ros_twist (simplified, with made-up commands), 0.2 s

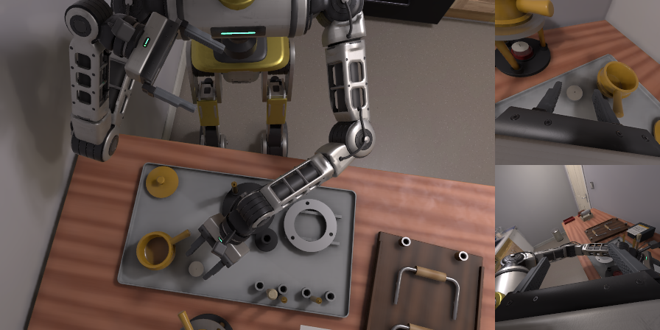R 278 -61 391, 38 88 -29, 90 -42 -11, 110. L 584 -107 64, 49 -64 -60, -79 -61 0, 58. Base. Camera 618 10 979, -29 0 -96, 3 100 -1

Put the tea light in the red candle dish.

right_twist: {linear: {x: 0.000, y: 0.000, z: 0.000}, angular: {x: 0.00, y: 0.00, z: 0.00}}
right_gripper: {position: 0.110}
left_twist: {linear: {x: 0.013, y: -0.011, z: -0.015}, angular: {x: 0.00, y: 0.00, z: 0.00}}
left_gripper: {position: 0.058}
cmd_vel: {linear: {x: 0.000, y: 0.000}, angular: {z: 0.00}}
